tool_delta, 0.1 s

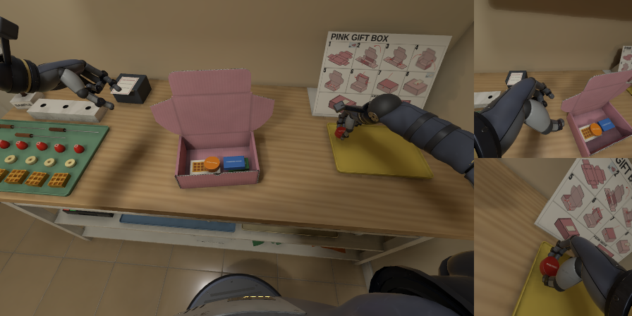R 381 553 521, 0 100 0, 18 0 98, 39, tips 15 18 125, 24 71 125, 6 72 125, -9 40 58, -21 40 53. L -301 318 416, 65 76 5, 8 -1 -100, 33, tips 15 -14 125, 15 -79 125, 6 -44 75, -10 -40 66, -22 -39 59. Base. Head -8 54. Camera 601, 0 81 59, 100 0 0

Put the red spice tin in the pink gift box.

R518484462501500498485t502517496i499491498m500491498r500501499l500500499 L500500500500500500499t500500500i500500500m500500500r500500500l500500500 B500500500
